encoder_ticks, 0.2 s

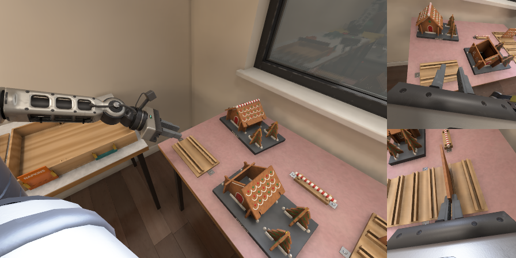R joints 67 64 -111 42 -14 70 -120, 440 -482 75, 28 65 -71, 92 -39 0, 5. L joints 78 89 -106 114 -48 18 -63, 430 300 184, 58 -58 -57, -70 -71 1, 28. Torso joints 469. Base. Camera 112 42 568, 63 38 -68, 51 -86 0
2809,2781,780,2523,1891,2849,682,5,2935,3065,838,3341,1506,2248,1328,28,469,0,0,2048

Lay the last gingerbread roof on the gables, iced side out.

2871,2854,785,2659,1859,2810,747,0,2935,3065,838,3341,1507,2248,1327,28,469,0,0,2048
